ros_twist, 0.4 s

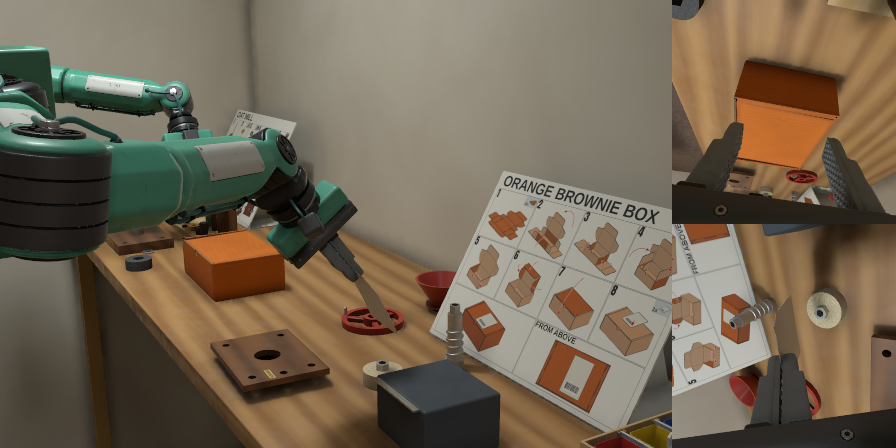R 474 -411 186, 62 4 -78, -78 5 -62, 0. L 508 359 175, 1 -54 -84, 100 -1 1, 66. Base. Camera -32 -1345 521, 45 86 -24, 88 -47 -3

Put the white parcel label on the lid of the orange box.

right_twist: {linear: {x: 0.049, y: 0.271, z: -0.003}, angular: {x: 0.04, y: 0.09, z: 0.03}}
right_gripper: {position: 0.000}
left_twist: {linear: {x: 0.001, y: 0.001, z: -0.001}, angular: {x: 0.00, y: 0.00, z: 0.00}}
left_gripper: {position: 0.066}
cmd_vel: {linear: {x: 0.000, y: 0.000}, angular: {z: 0.000}}
